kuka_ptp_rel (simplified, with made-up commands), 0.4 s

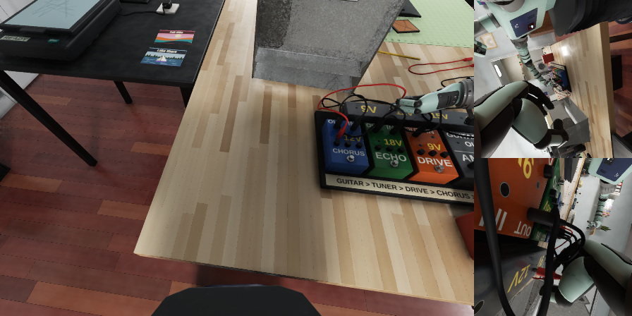R joints 71 81 -78 57 -31 90 -15, 594 -412 95, 71 43 -56, -46 88 9, 3, tips 14 26 91, 16 45 93, 6 38 52. L joints 118 125 -103 110 -38 76 16, 436 369 272, 75 -36 -55, 43 90 -1, 11, tips 14 -23 91, 14 -56 92, 5 -36 62. Torso joints 165. Base. Head -1 44. Camera 191 -2 475, 54 -2 -84, -2 -100 1

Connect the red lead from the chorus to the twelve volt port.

R: PTP_REL {A1 -0.72, A2 -0.73, A3 0.02, A4 -0.89, A5 0.05, A6 0.25, A7 -0.86}
R: GRIP(0.0)
R: SET_thumb({thumb_x -0.6, thumb_y 2.2, thumb_z -0.5})
R: SET_index({index_x -0.1, index_y -1.7, index_z -0.8})
L: PTP_REL {A1 -0.01, A2 -0.22, A3 -0.03, A4 -0.11, A5 0.05, A6 -0.11, A7 0.07}
L: GRIP(11.5)
